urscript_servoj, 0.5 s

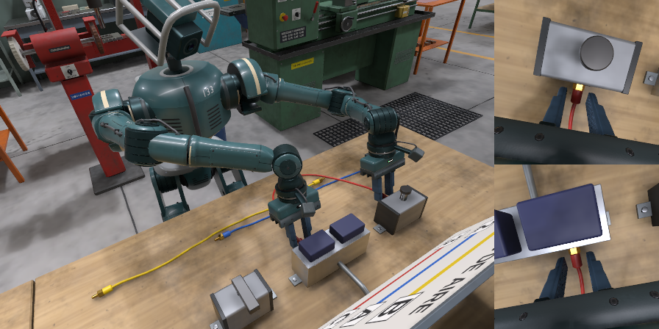R joints 103 -12 -110 57 -80 71 -118, 542 115 51, 25 3 -97, 10 -100 0, 30. L joints 57 61 -44 94 68 -94 29, 517 393 51, 26 2 -97, 9 -100 0, 30. Torso joints 321. Base. Camera 938 -144 632, -75 28 -59, 41 91 -9
servoj([1.7958, -0.2021, -1.9284, 1.0013, -1.3912, 1.2344, -2.0571]) # right
rq_move(185) # right
servoj([0.9901, 1.0610, -0.7601, 1.6480, 1.1842, -1.6438, 0.4975]) # left
rq_move(185) # left
set_torso([0.321])
set_base([0.000, 0.000, 0.0000])

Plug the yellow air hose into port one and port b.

servoj([1.8472, -0.1827, -1.9070, 1.0561, -1.3753, 1.2677, -2.0000]) # right
servoj([1.0180, 1.0785, -0.7396, 1.6889, 1.2045, -1.7010, 0.5466]) # left
set_base([0.000, 0.000, 0.0001])
